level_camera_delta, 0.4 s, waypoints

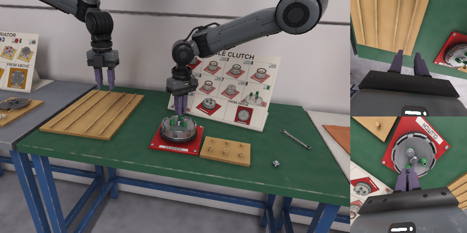R 31 386 794, 1 100 0, -83 1 -56, 9. L -237 311 826, 0 100 0, 99 0 -12, 32. Base. Camera 488, 1 46 89, 100 -3 0

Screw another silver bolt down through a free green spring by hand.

R499500497500608501491 L500500499 B500500500
